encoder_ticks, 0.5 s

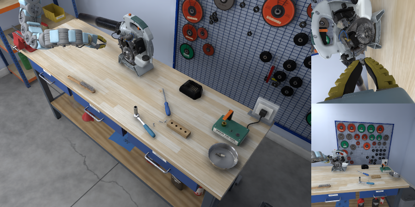R joints -7 3 15 29 88 -33 21, 467 254 250, -14 80 -58, 24 -54 -80, 6. Torso joints 543. Base. Camera 1727 -373 1150, -53 44 -73, 65 76 -1
1967,2078,2216,2374,3049,1674,2287,6,543,0,0,2048

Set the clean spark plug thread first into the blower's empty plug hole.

1839,2114,2242,2355,3093,1664,1931,0,542,0,0,2048
